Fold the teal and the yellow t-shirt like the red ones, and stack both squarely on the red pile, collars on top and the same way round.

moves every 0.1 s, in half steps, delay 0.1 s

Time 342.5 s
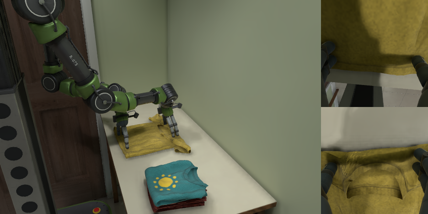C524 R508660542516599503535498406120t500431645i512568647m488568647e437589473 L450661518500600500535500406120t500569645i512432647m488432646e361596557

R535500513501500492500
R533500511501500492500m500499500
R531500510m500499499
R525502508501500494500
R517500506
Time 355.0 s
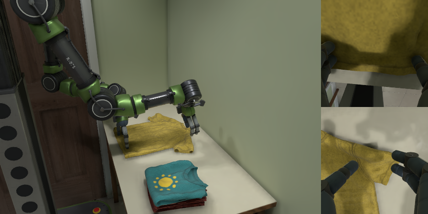C524 R530641503517598512534505406050t500466646i512534647m488533647e442589460 L450661518500600500535500406120t500569645i512432647m488432647e361596557

R492498453499500506500t500505500i500495500m500495500 Lt500500501
R493498461499500506500t500503499i500498499m500498499
R494498469t500508498i500493499m500494499
R497498479t500502500i500498500m500499500
R498500486t500505499i500496500m500496500
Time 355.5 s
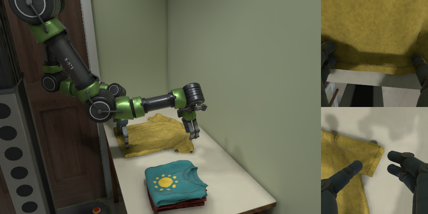C524 R529641493512599511533507406037t500474645i512528646m488527646e442589456 L450661518500600500535500406120t500569646i512432647m488432646e361596558

Rt500497501i500500501m500501501
Lt500500499
R498498500i500501500
hold
hold
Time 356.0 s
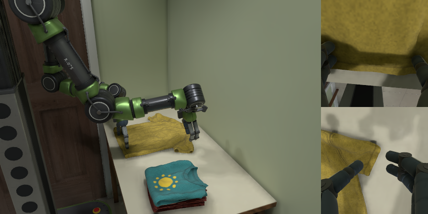C524 R529641491512599511533507406036t500473645i512526647m488526647e442589456 L450661518500600500535500406120t500569645i512432647m488432646e361596558

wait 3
R498498502 Li500502501m500502501
hold
hold
Lt500499501
hold
hold
L496502499
R498500500500500502500 L496500499i500501500m500501500
L496494499t500495501i500504501m500504501
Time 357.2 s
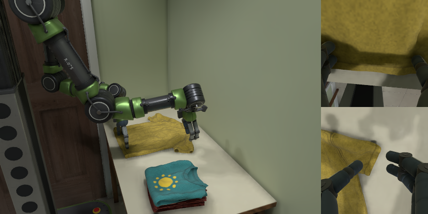C524 R528641491512599511533507406036t500473646i512526647m488526647e442589456 L450661518500600500535500406120t500569646i512432647m488432647e361596557

L496488501t500489502i500508502m500508502
R496500501 L498480502t500480503i500514503m500515503
R496502501498500502500m500499500 L498474502t500475502i500520502m500520502
R496504501498498502500 L498470500t500478500i500518501m500518501
R496504501497498504500t500501500i500499500 L498470500t500488498i500511499m500511499
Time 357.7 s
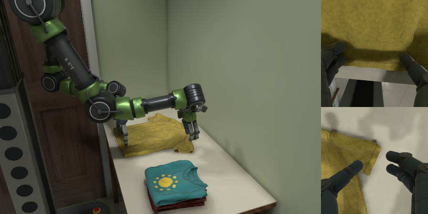C524 R528641491510599510533506406036t500473646i512526647m488526647e442589456 L449657518500600500535500406079t500546649i512450650m488450649e360596558

R495506503497498504500 L501474496498498500500t500510497i500491497m500492497
R495508503497498504500m500499500 L501480490t500512497i500495497m500495497
R495508503495498503500t500501500i500499500 L505482478t500514498i500492498m500491498
R495510503 L508484469t500504499i500501499m500500499
R495510503495498503500t500501500i500499500 L512486457
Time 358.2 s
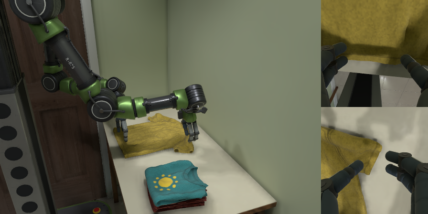C524 R528643492507599508534505406034t500474646i512525646m488525647e444589457 L450652516500600499536499407086t500552645i512449647m488449647e361596558

R495512505m500499500 L515488452t500495500i500504500m500504500
R495512505495496503500t500504499i500497499m500496499 L516490446500498500500t500495500i500505500m500505500
R495514505t500501500i500499500m500499500 L518490444t500493500m500505500
R495512505495498503500t500504499i500497499m500497499 L515492448t500497500m500503500
R495512503495498503500t500499500i500500501m500501500 L514494454t500495500i500505500m500505500
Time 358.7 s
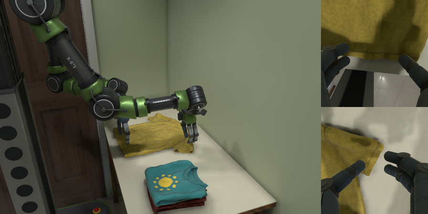C524 R527646493505600506536503407029t500476645i512523646m488522646e445588458 L454650505500600500537500407075t500546645i512454647m488454646e367597556

R495512503495498503500 L512498457t500495500i500505500m500505500
R495512503 L511500463500498500500t500495500i500508500m500505500
R495512505498498502500 L509504463t500495500i500505500m500505500
R495512505498498502500 L509506465t500495500i500505500m500505500
R495512503497498504500 L509510465t500495500i500505500m500505500
